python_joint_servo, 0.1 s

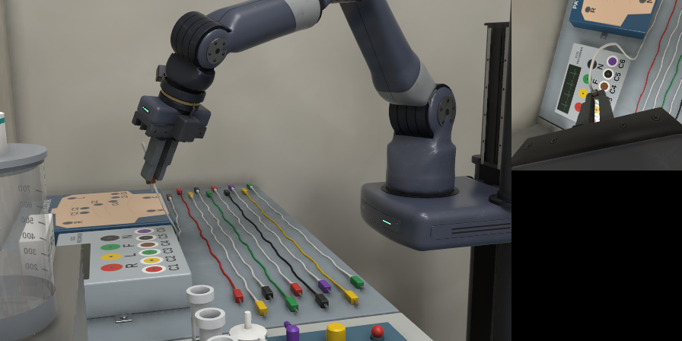R joints -28 49 55 -24 67 93, 643 210 1040, 33 -26 -91, -82 -55 -14, 11. Torso joints 540. Base. Camera 718 1206 1237, -23 -95 -20, -97 24 -2
arm.servo_j([-0.482, 0.855, 0.966, -0.426, 1.163, 1.629])
arm.gripper.move(0.011)
torso.move(0.540)
base.move(0.000, 0.000, 0.000)

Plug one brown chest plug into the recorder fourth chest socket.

arm.servo_j([-0.516, 0.913, 1.007, -0.619, 1.123, 1.625])
arm.gripper.move(0.000)
